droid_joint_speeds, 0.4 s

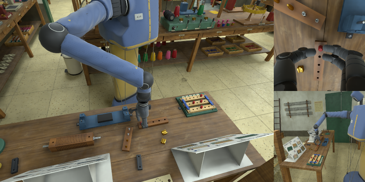R joints 96 57 -121 109 -64 -6 -18, 663 -406 52, 1 0 -100, -93 38 -1, 17, tips 0 -21 158, 15 19 160, -15 19 160. Torso joints 762. Base. Camera 1099 -800 880, -57 45 -68, 60 80 2

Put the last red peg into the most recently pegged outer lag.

[-0.09, -0.02, 0.00, -0.04, 0.07, -0.06, -0.03, 0.88, 0.000, 0.000, 0.000, 0.000, 0.000, 0.000, 0.000, 0.000, 0.000, 0.000, 0.000, 0.000, 0.000]
